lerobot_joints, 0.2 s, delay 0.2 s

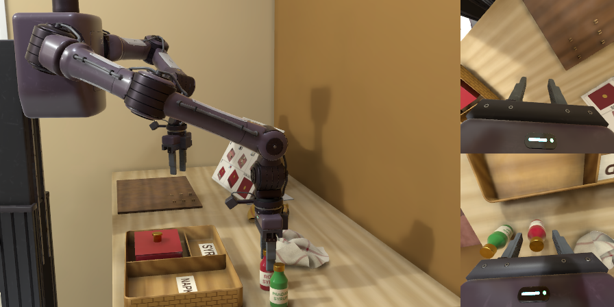R joints 68 32 -93 44 -67 -2 97, 578 -329 72, 0 0 -100, -9 100 0, 62. L joints 90 61 -117 126 -67 -16 122, 331 229 167, 0 0 -100, 51 86 0, 45. Torso joints 849. Base. Camera 458 -1514 573, 3 98 -20, 100 -3 -1
{"right_j1.pos": 68.5, "right_j2.pos": 32.3, "right_j3.pos": -93.2, "right_j4.pos": 43.9, "right_j5.pos": -66.8, "right_j6.pos": -2.3, "right_j7.pos": 96.8, "right_grip.pos": 56, "left_j1.pos": 89.7, "left_j2.pos": 60.6, "left_j3.pos": -117.2, "left_j4.pos": 126.4, "left_j5.pos": -67.1, "left_j6.pos": -16.3, "left_j7.pos": 121.7, "left_grip.pos": 40, "t1.pos": 849.3, "forward.pos": 0.0, "left.pos": 0.0, "turn_left.pos": 0.0}

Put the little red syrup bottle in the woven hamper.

{"right_j1.pos": 65.9, "right_j2.pos": 28.5, "right_j3.pos": -94.0, "right_j4.pos": 37.0, "right_j5.pos": -63.7, "right_j6.pos": -0.8, "right_j7.pos": 94.2, "right_grip.pos": 56, "left_j1.pos": 89.7, "left_j2.pos": 60.6, "left_j3.pos": -117.2, "left_j4.pos": 126.4, "left_j5.pos": -67.2, "left_j6.pos": -16.3, "left_j7.pos": 121.7, "left_grip.pos": 40, "t1.pos": 849.3, "forward.pos": 0.0, "left.pos": 0.0, "turn_left.pos": 0.0}
